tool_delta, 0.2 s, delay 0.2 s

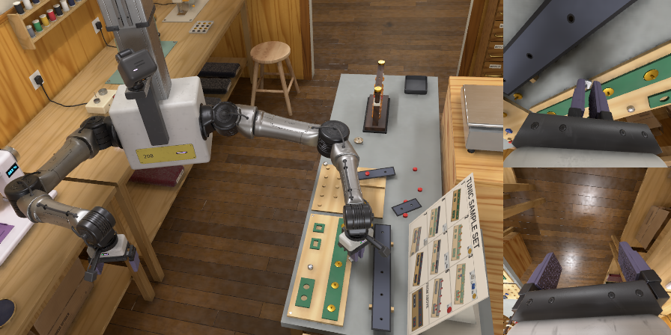R -504 1007 767, 0 100 0, -100 0 -1, 94. L 180 1188 881, 0 100 0, -83 0 -55, 11. Base. Camera 1243, -8 66 74, 99 12 0

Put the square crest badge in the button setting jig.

L501500511500500499500
